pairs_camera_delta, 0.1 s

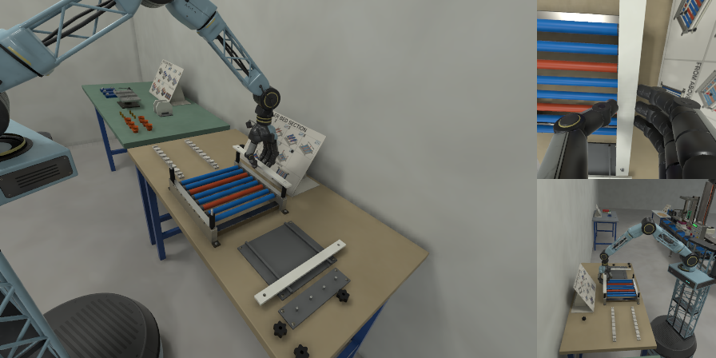R -37 -70 1098, -11 84 53, 77 -27 58, 24, tips 0 -25 175, 30 23 178, 0 23 178, -30 23 178. Base. Camera 1519, 10 -84 -53

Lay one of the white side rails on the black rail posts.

position x=+0 y=+2 z=+1 rotation rx=-0.1 ry=-0.2 rz=-0.7 grip=-15 thumb thumb_x=+0 thumb_y=+17 thumb_z=-6 index index_x=+0 index_y=-9 index_z=-3 middle middle_x=+0 middle_y=-10 middle_z=-3 ring ring_x=+0 ring_y=-10 ring_z=-3 | base forward=+0 left=+0 turn_left=+0.0
